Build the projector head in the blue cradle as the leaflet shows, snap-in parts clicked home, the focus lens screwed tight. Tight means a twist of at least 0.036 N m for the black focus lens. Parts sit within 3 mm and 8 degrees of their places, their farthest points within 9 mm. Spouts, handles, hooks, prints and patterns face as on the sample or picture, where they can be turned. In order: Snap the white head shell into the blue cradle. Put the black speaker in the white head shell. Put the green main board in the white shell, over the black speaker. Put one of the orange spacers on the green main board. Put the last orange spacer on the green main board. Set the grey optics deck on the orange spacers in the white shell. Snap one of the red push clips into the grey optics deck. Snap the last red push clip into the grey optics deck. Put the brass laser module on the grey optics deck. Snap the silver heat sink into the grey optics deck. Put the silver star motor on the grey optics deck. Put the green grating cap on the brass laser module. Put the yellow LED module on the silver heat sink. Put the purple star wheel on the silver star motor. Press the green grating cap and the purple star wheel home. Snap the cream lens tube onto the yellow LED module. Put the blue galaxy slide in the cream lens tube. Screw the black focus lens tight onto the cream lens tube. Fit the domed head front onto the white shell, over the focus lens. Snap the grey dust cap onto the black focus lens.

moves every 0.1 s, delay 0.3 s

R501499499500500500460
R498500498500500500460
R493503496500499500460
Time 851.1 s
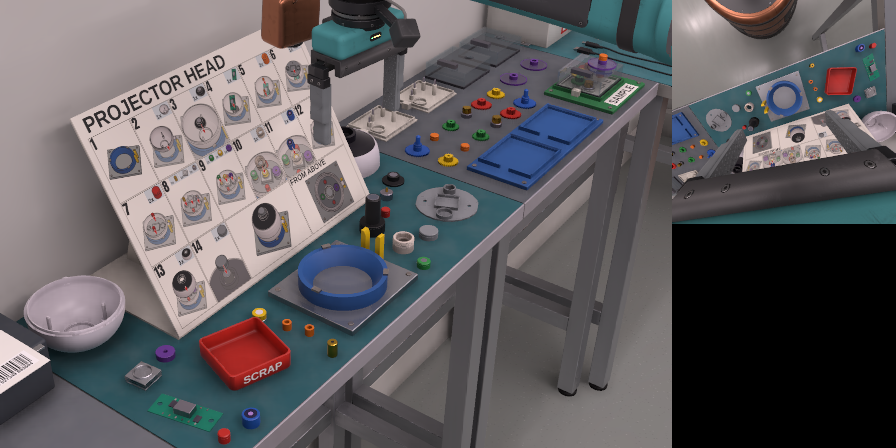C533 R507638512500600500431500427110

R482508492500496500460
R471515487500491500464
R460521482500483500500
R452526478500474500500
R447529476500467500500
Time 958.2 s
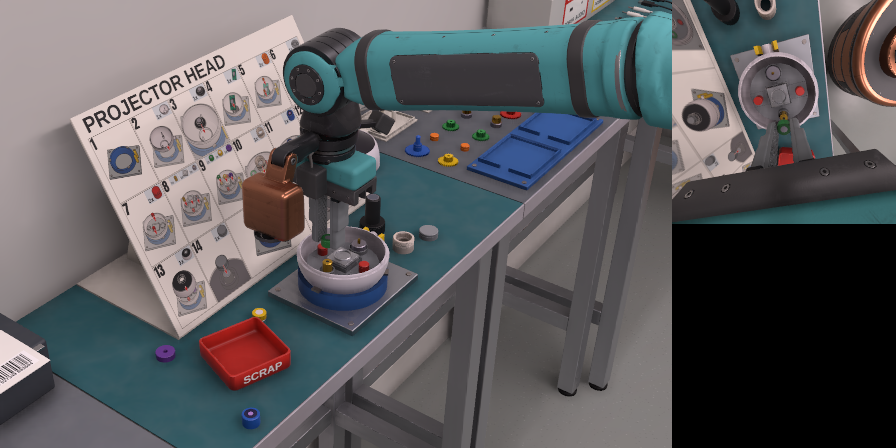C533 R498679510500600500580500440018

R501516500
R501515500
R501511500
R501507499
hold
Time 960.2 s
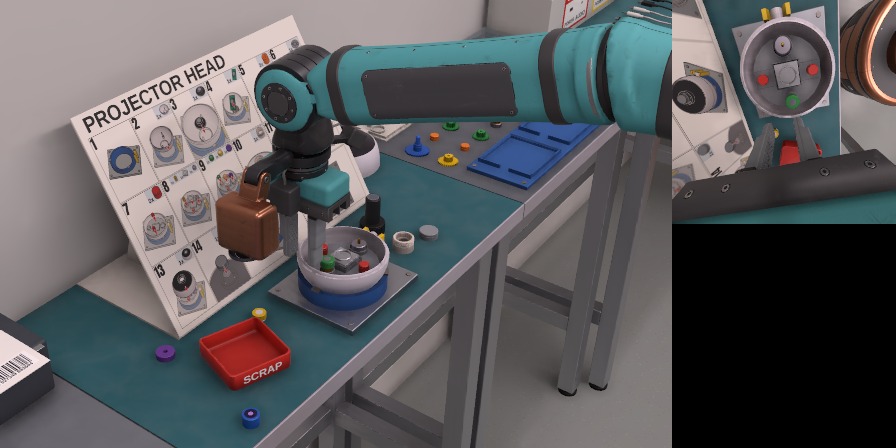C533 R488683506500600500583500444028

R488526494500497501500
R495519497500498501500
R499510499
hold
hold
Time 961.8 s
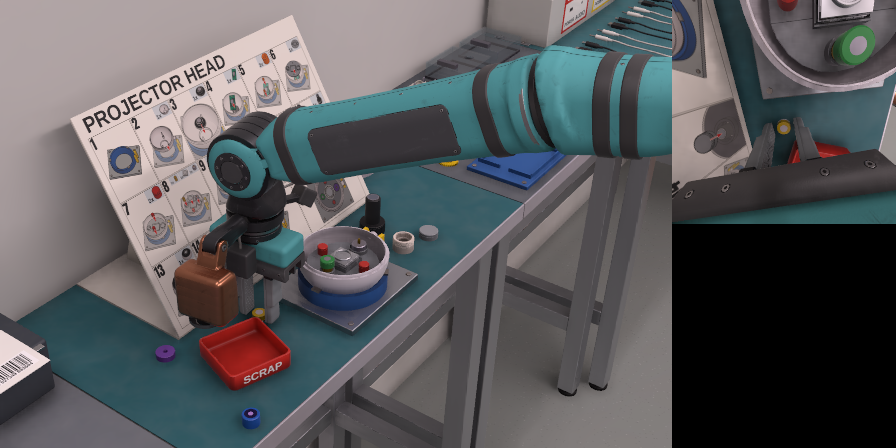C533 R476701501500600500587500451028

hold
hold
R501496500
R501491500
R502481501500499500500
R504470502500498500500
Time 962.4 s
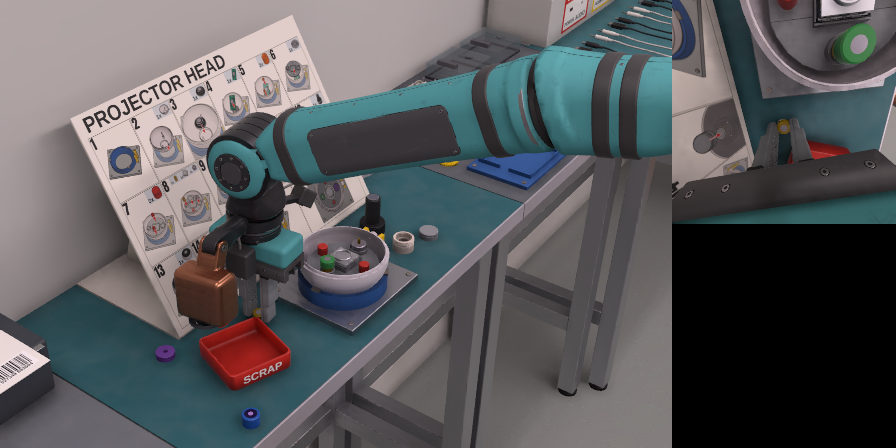C533 R476701501500600500587500451017

R509462505500497500500
R515460508500497500500
R523462513500496500500
R529469517500496500500
R536475521500495500500
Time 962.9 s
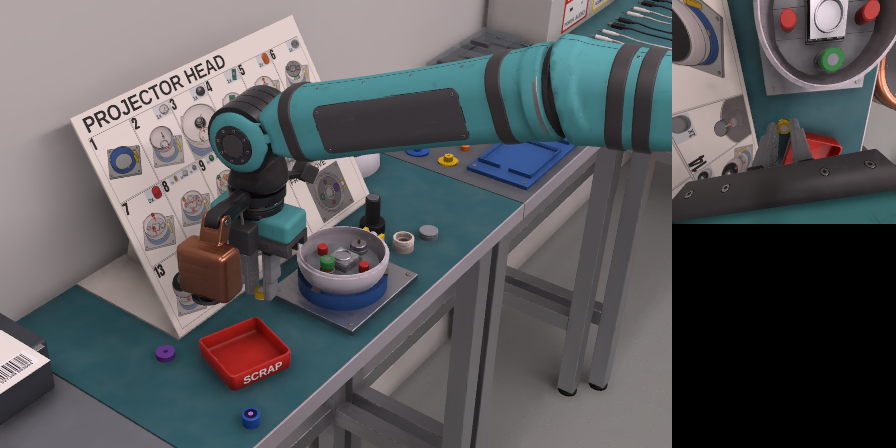C533 R477691502500600500588500453017

R543481525500495500500
R545488526500495500500
R543495525501496500500
R533503519501497499500
R521508512501498499500
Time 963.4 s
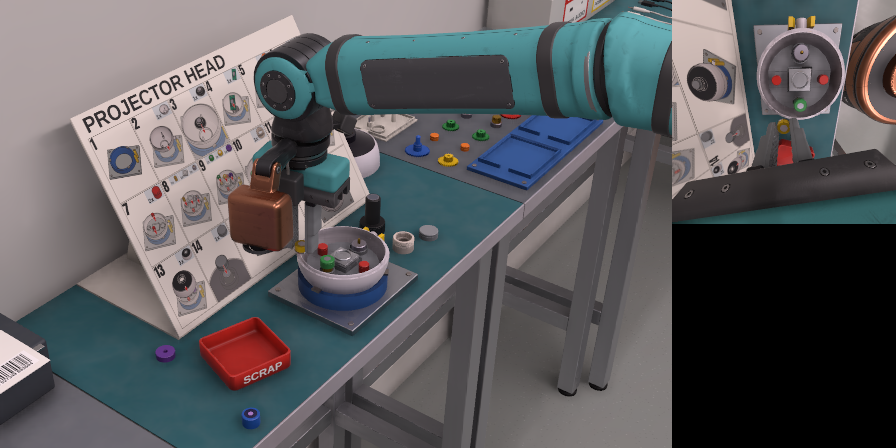C533 R492680510499600500591500459017

R510509506
hold
hold
R501499499
hold
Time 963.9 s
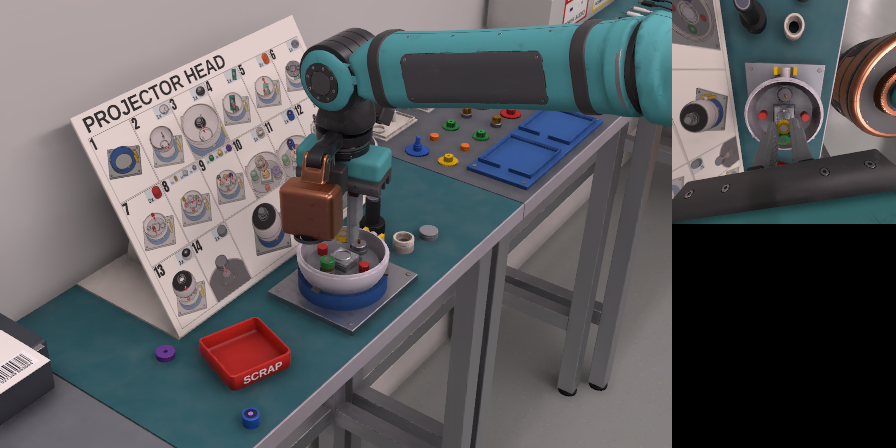C533 R503682517500600500593500463017

hold
R501503500
R501507500
R501511500
R501512499
R501511499
R501508499
R500504500
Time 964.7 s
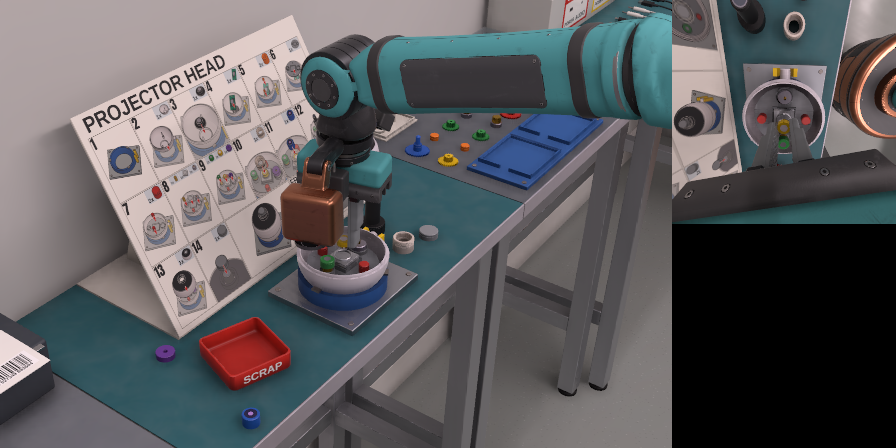C533 R503684517500600500593500463017

hold
hold
hold
R501499499500500500510
R501499499500500500506
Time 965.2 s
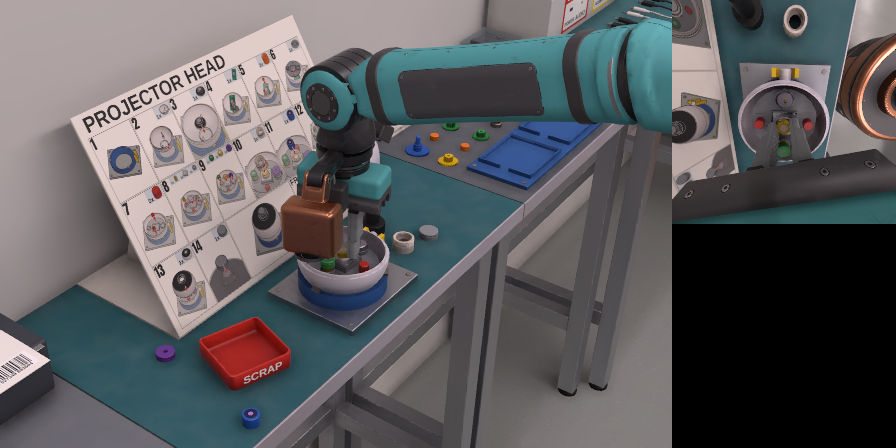C533 R503688517500600500593500463017

hold
hold
R501498500
R500493499
R498487498
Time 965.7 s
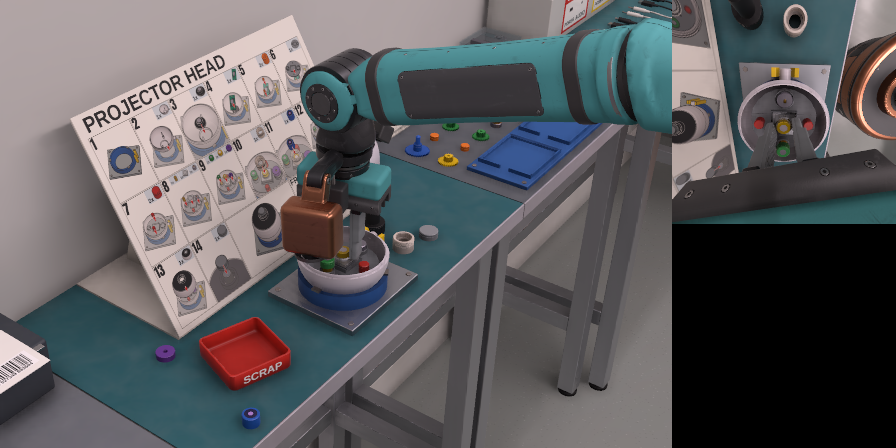C533 R503688517500600500593500463023

R490482492
R479480485500500500511
R465482476
R455485470
R449490465
R446493463
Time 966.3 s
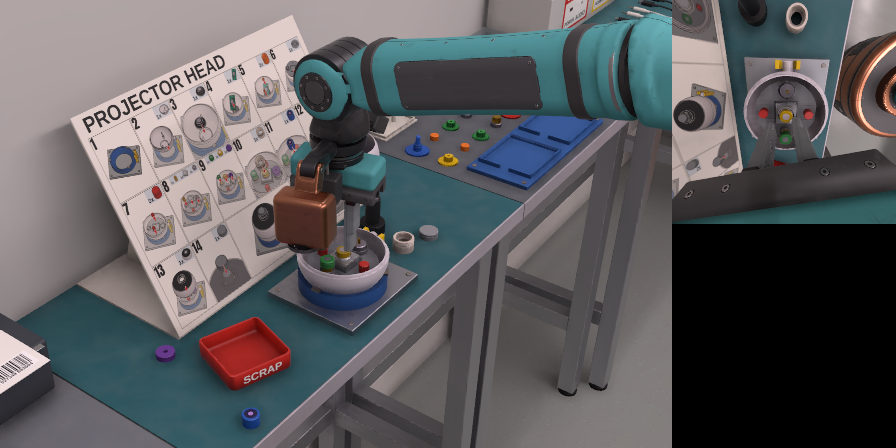C533 R500683515500600500593500463033

R445494463
R446495463
R449497465
R453500468
R458506472
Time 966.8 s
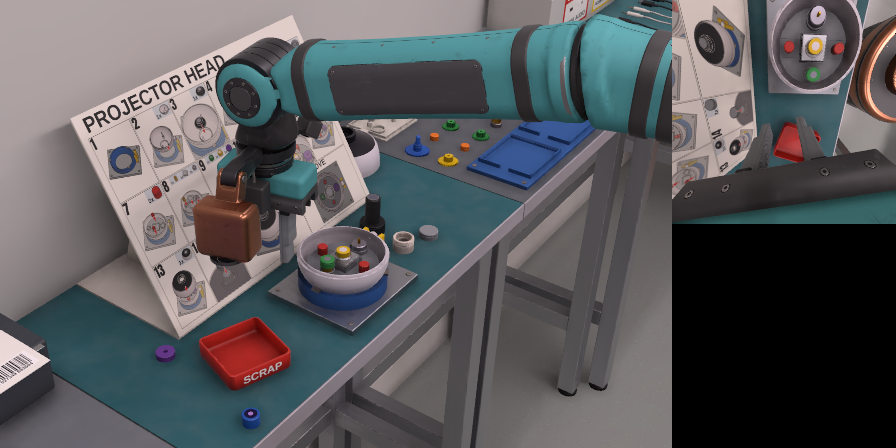C533 R478678501501600501593500463034

R463513475
R469520479
R476526483
R483532488
R489536492
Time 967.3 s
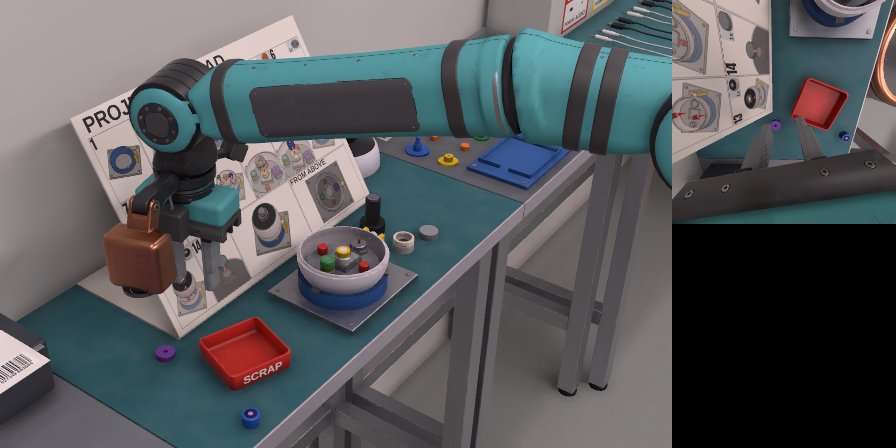C533 R455681487501600501593499463034

R494531496
R498523498
R500511499
hold
hold
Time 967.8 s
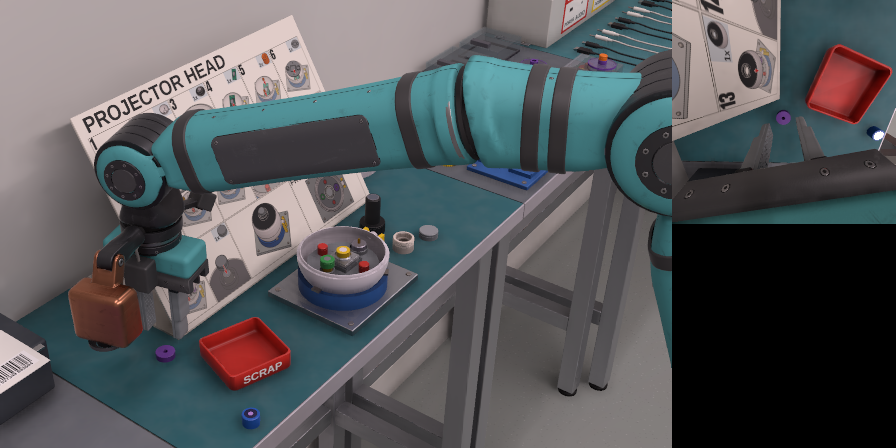C533 R449694482501600500593500463034

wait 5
R502498500
hold
hold
R501503500
R501508500
R501512500
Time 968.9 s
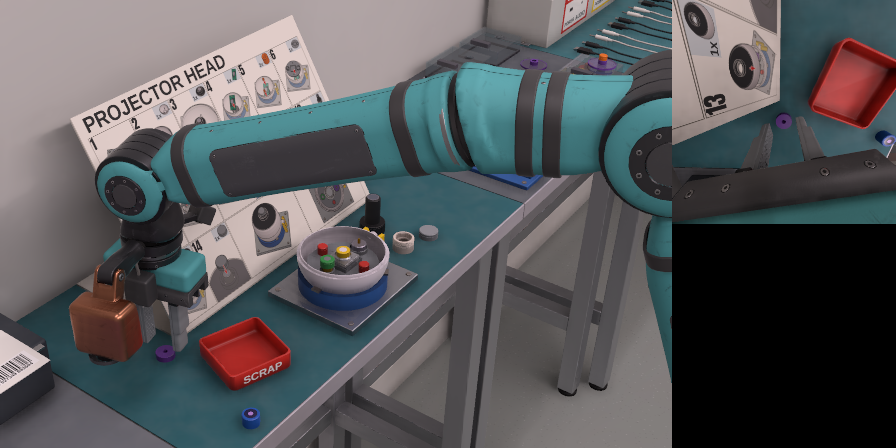C533 R448697482500600500593500463034

R501511500
R501507500
hold
hold
hold
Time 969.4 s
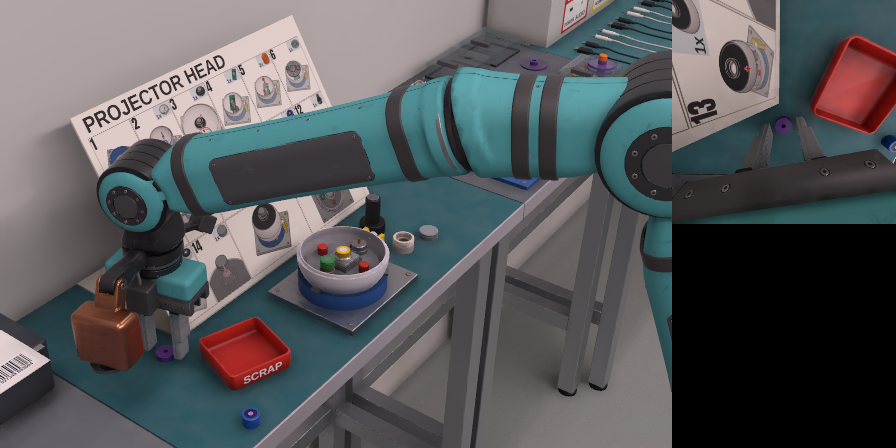C533 R448701482500600500593500463034

R501499500500500501466
hold
hold
hold
R501496501
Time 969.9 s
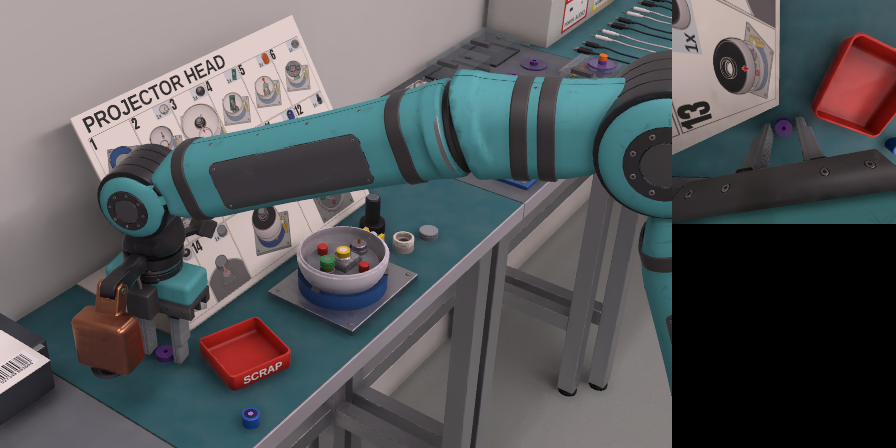C533 R448702482500600500593500463024

R502490501
R503479501
R504467502500501500500
R507457504500502500500
R512454508500503500500
R518456512500504500500
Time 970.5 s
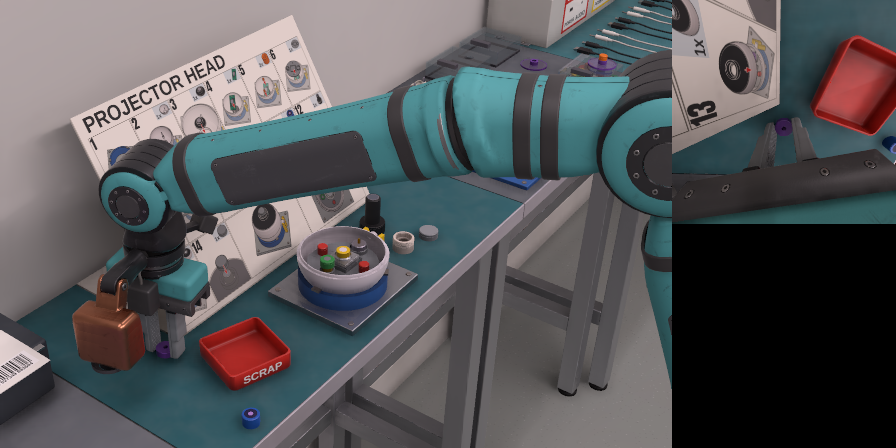C533 R449700482500600500593500463023

R524462517500504500500
R530469521500505500500
R535476524500505499500
R540482528500505500500
R543489530500505500500
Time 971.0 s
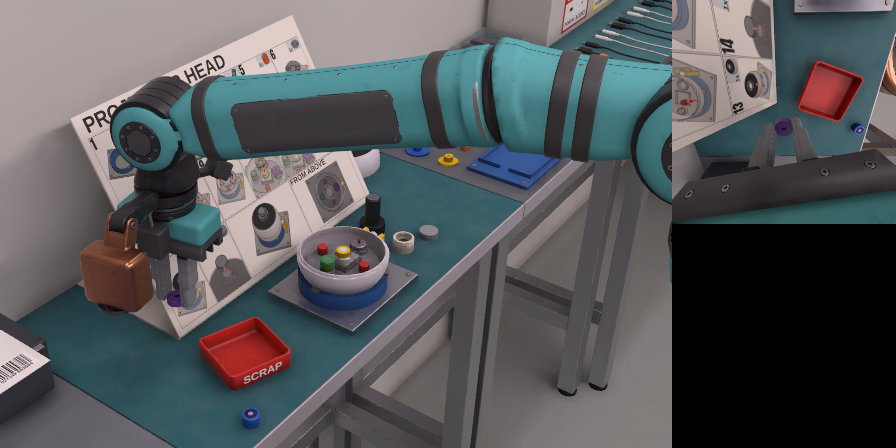C533 R454682486499600500591501459023

R548493534500506500500
R551495536500506499500
R553496537500506499500
R554496538501506500500
R554497538501506500500
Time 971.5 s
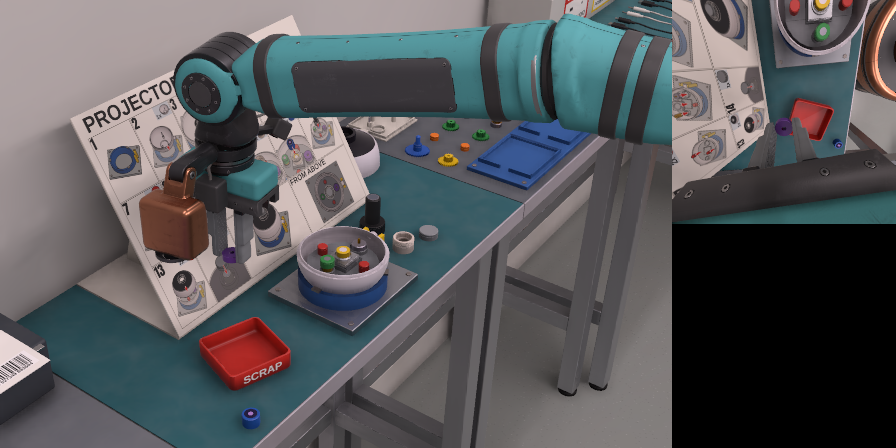C533 R471675498499600500588500452023

R554498538501506500500
R551502536500506499500
R546506532500505499500
R536510525
R522511516
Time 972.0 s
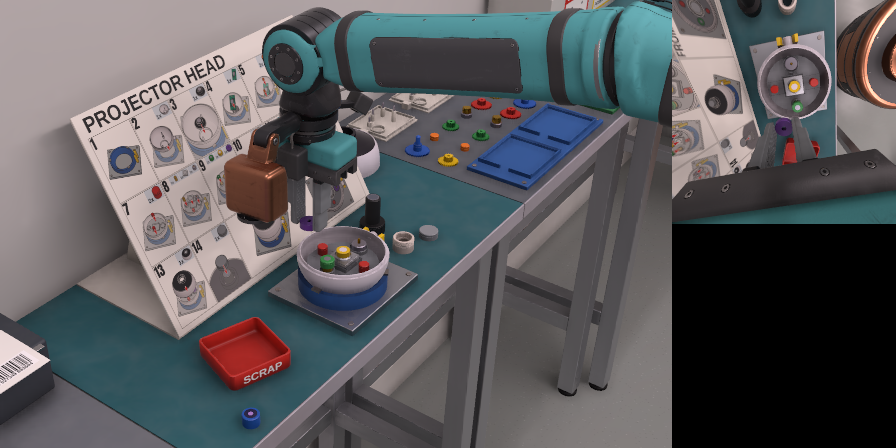C533 R494674514499600500583501444023

R511510507
R504506502501500500500
hold
hold
hold
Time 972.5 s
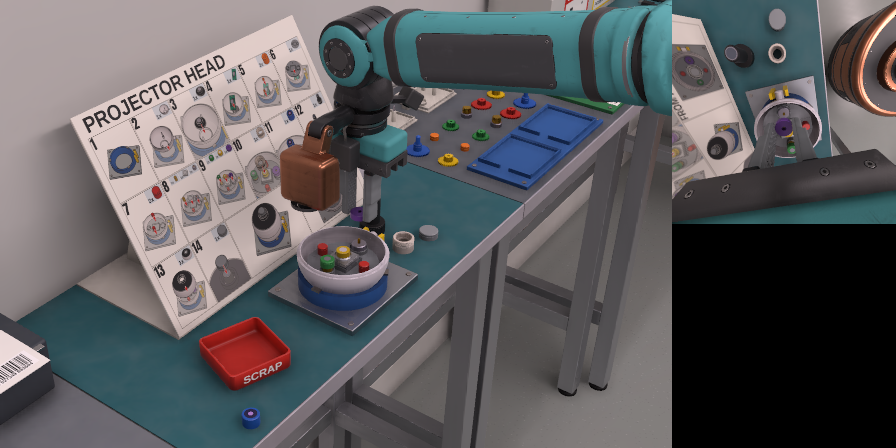C533 R508678524500600500580500440023

hold
hold
R500499499
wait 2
R500504499
R500510499
R500517499
R500519499
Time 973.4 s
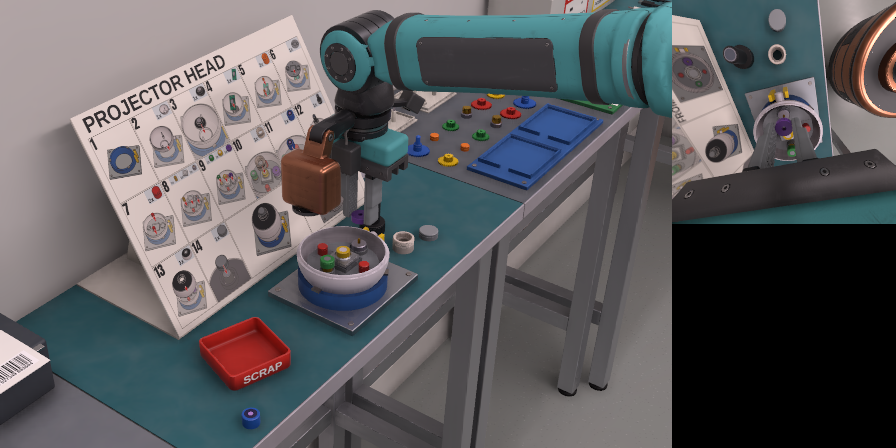C533 R509679524500600500580500440023

R500516500
R500511500
R501506500
R501502499
hold
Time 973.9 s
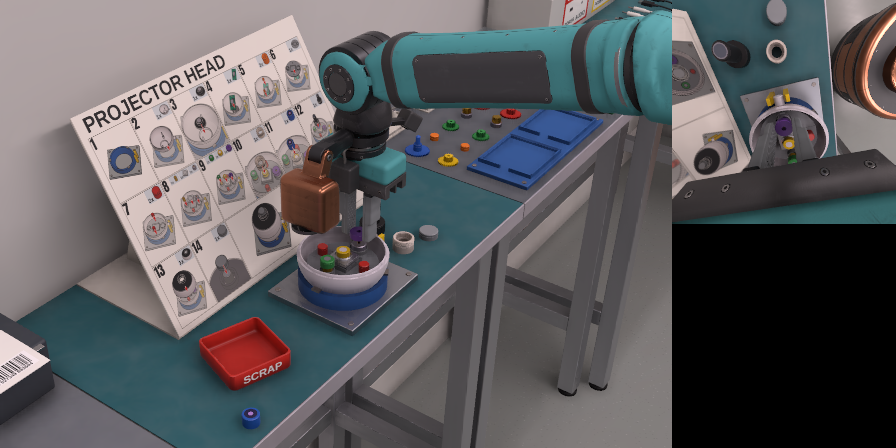C533 R508686524500600500580500440023

hold
R500498499500500500510
R500498499500500500505
hold
R501494500500501500500
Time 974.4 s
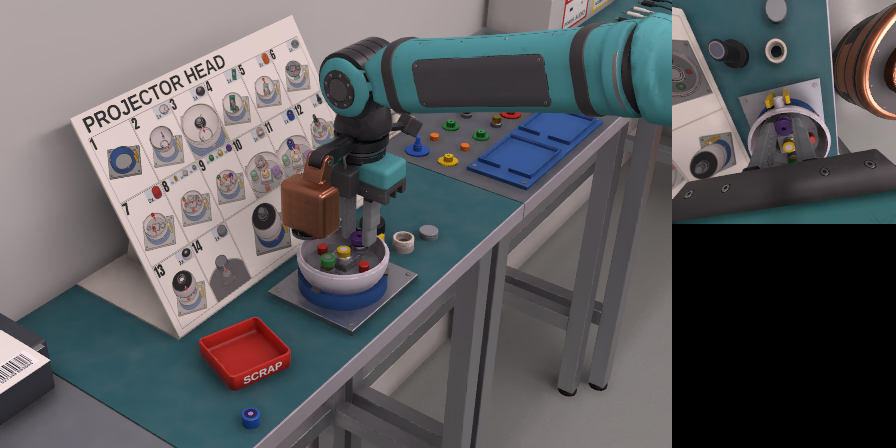C533 R508687524500600500580500440024

R501489500500503500500
R501486499500512500500
R500486498499522500531
R499488496499533500500
R497488495499539499500
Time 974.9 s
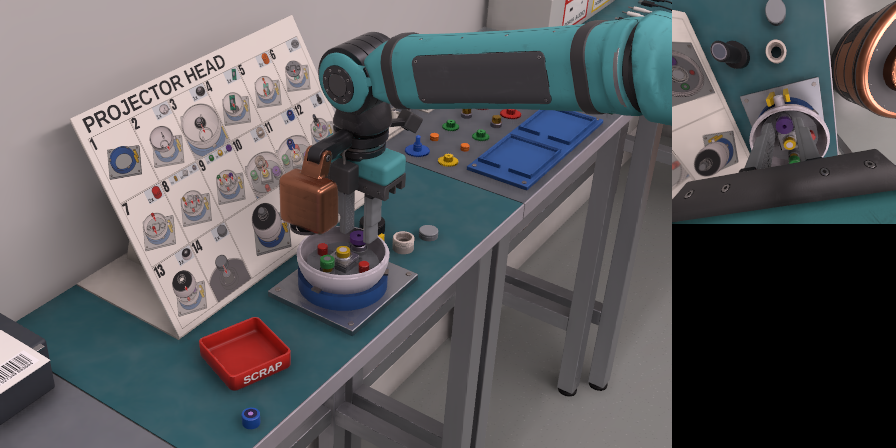C533 R508685524500600500579500439028

R496489492499543499500
R494491491499545499500
R494495489499546500500
R493498489499546500500
R494501489499545501500
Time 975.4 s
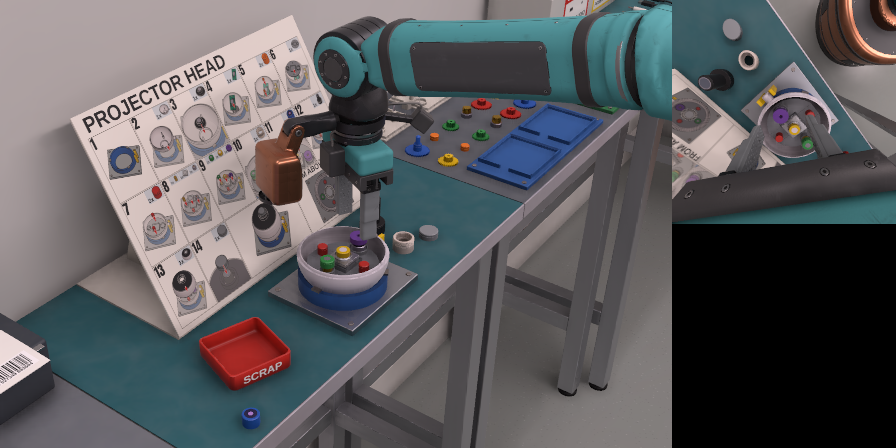C533 R507680522501600499537498407059

R494504490499544501500
R496507492499541501500
R497509495499536500500
R498509498499527500500
R499508499499518500500
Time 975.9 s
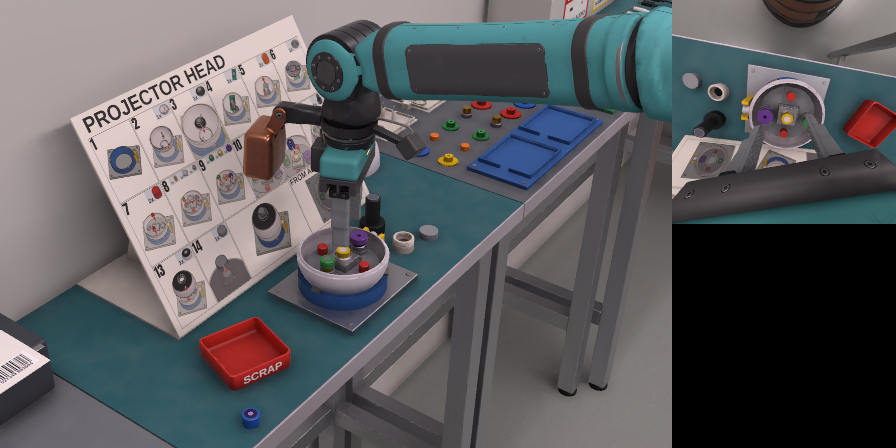C533 R504681517498600497464496407059

R500507499500509501500
R501507499
R501507499
R501507500
R501508500
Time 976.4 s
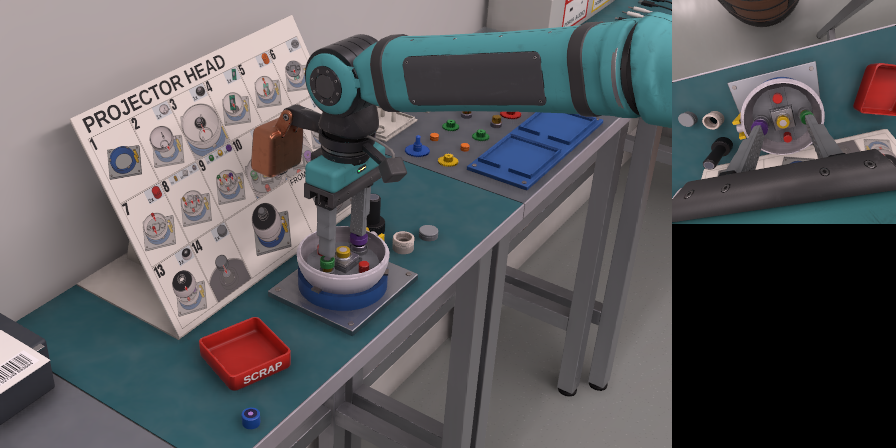C533 R503684517497600496440495420059

R501511500
R500515499
R501517500
R501520500500500499500
R501522500
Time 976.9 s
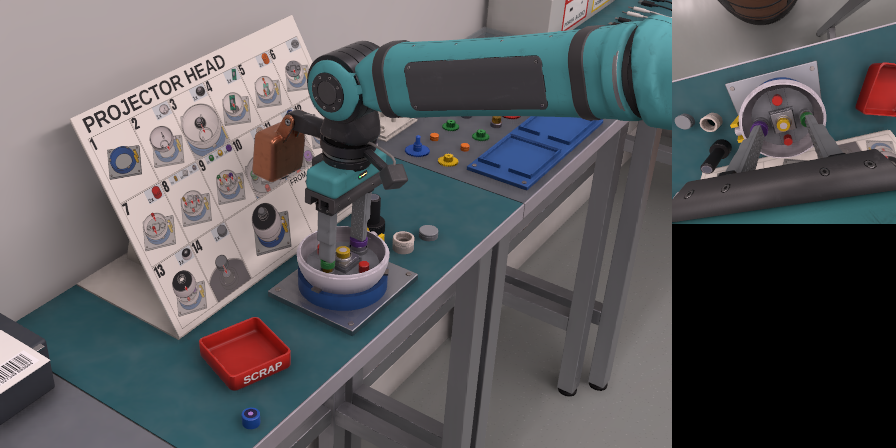C533 R503686517496600497440495420059

R500522500
hold
R500517500
R501511500
R501506500
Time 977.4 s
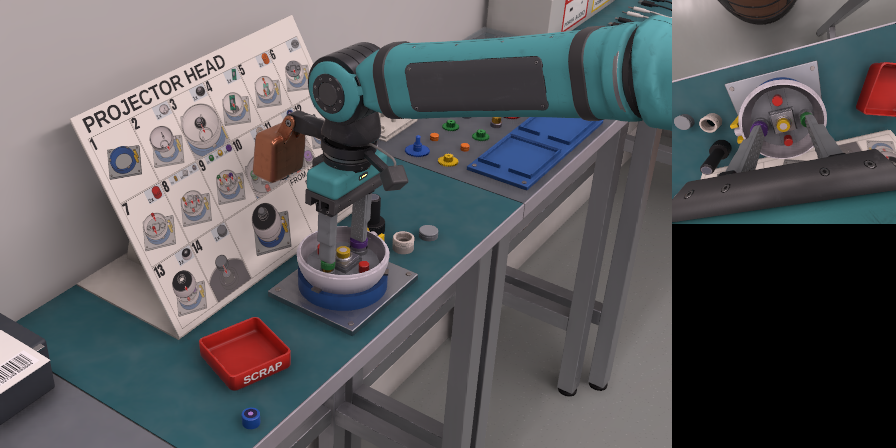C533 R503686517496600497440495420059

R501502500
R501501499
hold
hold
hold
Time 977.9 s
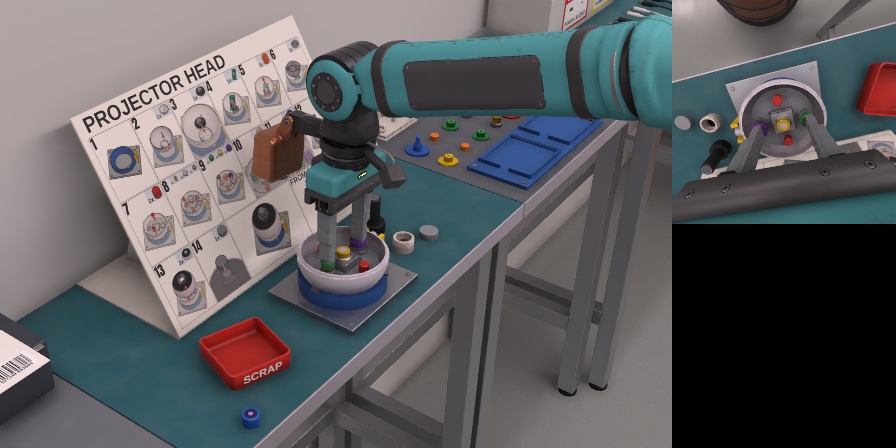C533 R503686517497600496440495420059

R501495500
R502489501
R506480506
R512476512500500500481
R521481522
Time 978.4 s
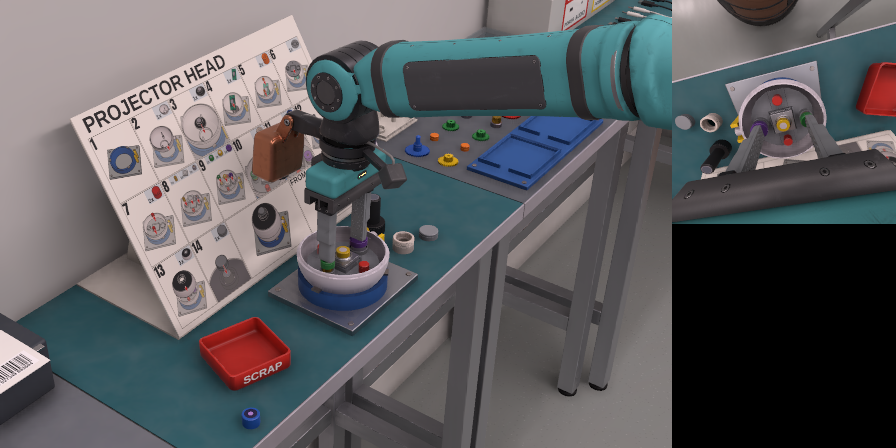C533 R503686517497600496440495420059

R528491531
R532503536500499500500
R531510536500498500500
R526512529501493499500
R521512523502488499500
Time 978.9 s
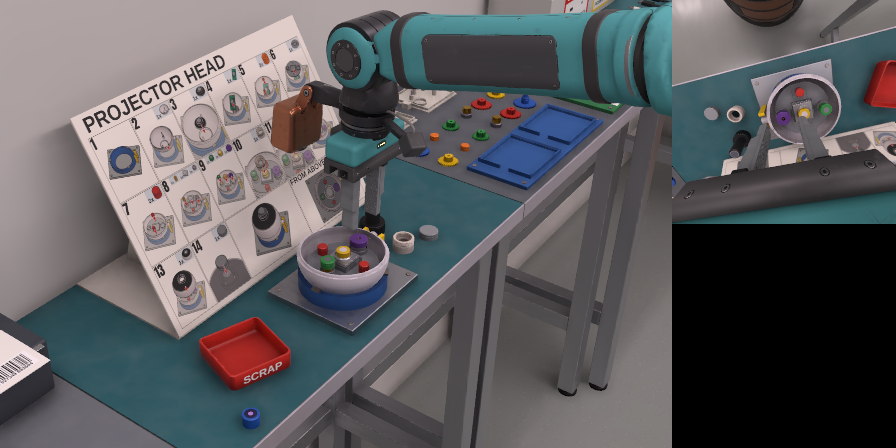C533 R510679525497600496440495420040

R518514519503482499500
R517517519503480499500
R515520516503479499500
R511521512502481499500
R508519507502486499500
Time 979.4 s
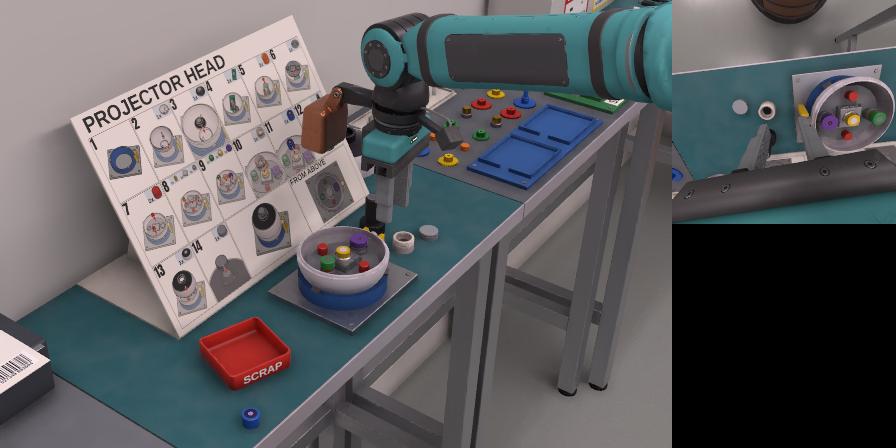C533 R521686538498600498456497410040

R504516504501491499500
R502510501
hold
hold
hold
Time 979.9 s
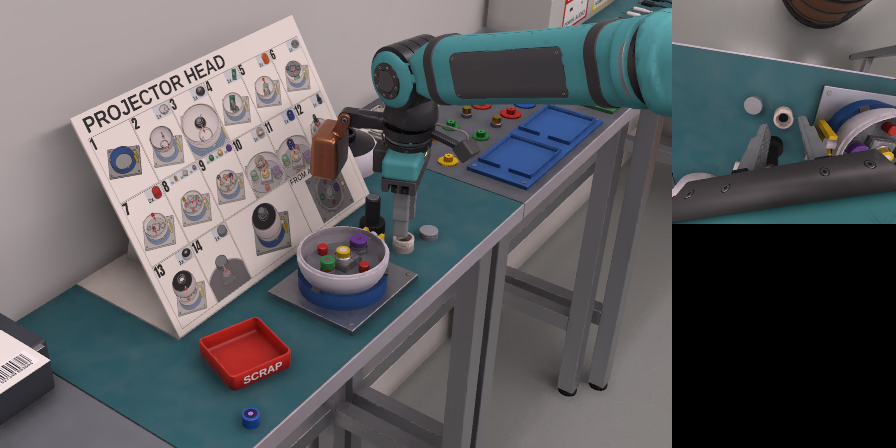C533 R525694541500600500475500403040

R500502499
R501506499
R501510499
R501512499
R500511500
R500510500
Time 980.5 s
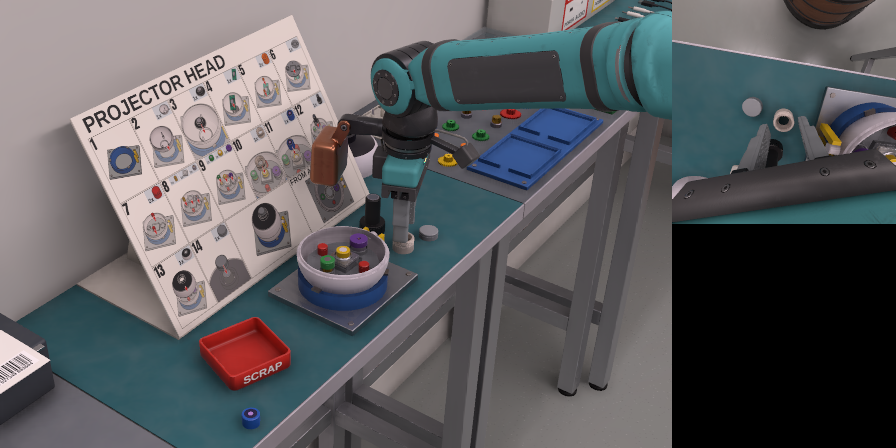C533 R525696541500600500475500403040

R501506499
hold
hold
R500499500500500501460
R500499500
